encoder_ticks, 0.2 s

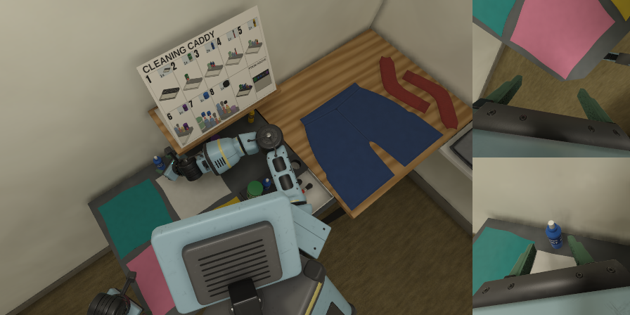R joints -49 131 70 102 42 -49 73, 683 -259 107, 76 5 -64, 7 -100 1, 64. L joints 124 48 -73 120 99 -104 -16, 435 201 184, 0 0 -100, -100 0 0, 110. Torso joints 316. Base. Camera 188 -29 1210, 21 -35 -92, -86 -52 0
1485,3538,2845,3211,2529,1492,2880,64,3457,2589,1212,3417,3176,860,1865,110,316,0,0,2048

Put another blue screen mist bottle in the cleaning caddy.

1486,3533,2843,3211,2531,1496,2877,64,3457,2589,1212,3417,3176,860,1865,110,316,0,0,2048
